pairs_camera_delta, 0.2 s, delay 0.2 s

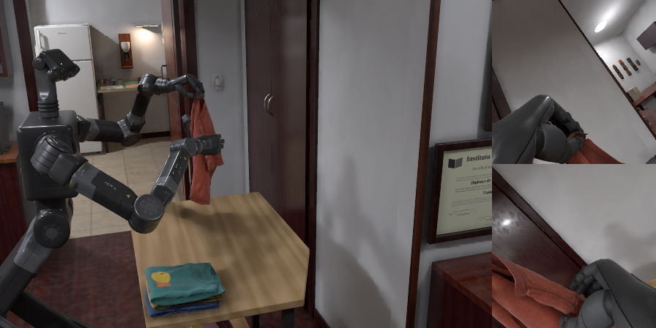R -146 -98 1978, -17 -12 98, 98 -7 16, 40, tips 15 19 124, 21 74 126, 4 74 125, -12 75 122, -28 85 109. L -175 -262 1975, 78 63 -2, -60 75 29, 0, tips 18 -39 124, 22 -52 126, 4 -48 124, -12 -47 122, -28 -49 110. Base. Camera 834, -3 -95 -30

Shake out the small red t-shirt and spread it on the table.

R: position x=+0 y=+0 z=+0 grip=-14 thumb thumb_x=+0 thumb_y=+6 thumb_z=+0 index index_x=+0 index_y=-10 index_z=+0 middle middle_x=+0 middle_y=-8 middle_z=+0 ring ring_x=+0 ring_y=-8 ring_z=+0 little little_x=+0 little_y=-9 little_z=+0 | L: position x=+0 y=+0 z=+0 thumb thumb_x=+3 thumb_y=-38 thumb_z=-22 index index_x=-4 index_y=+26 index_z=-13 middle middle_x=+1 middle_y=+8 middle_z=-5 ring ring_x=+0 ring_y=+0 ring_z=+0 little little_x=+0 little_y=+0 little_z=+0 | base forward=+0 left=+0 turn_left=+0.0
